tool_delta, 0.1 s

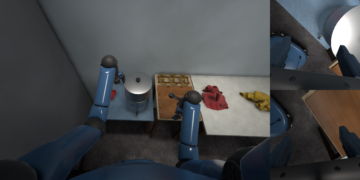R 271 744 349, -5 99 15, 44 -11 89, 94. L -121 653 495, 3 99 14, 83 -10 55, 94. Base. Camera 1120, 0 82 57, 100 0 0

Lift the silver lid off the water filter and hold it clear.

R500501501500500500500 L501501501500500500500 B526512473
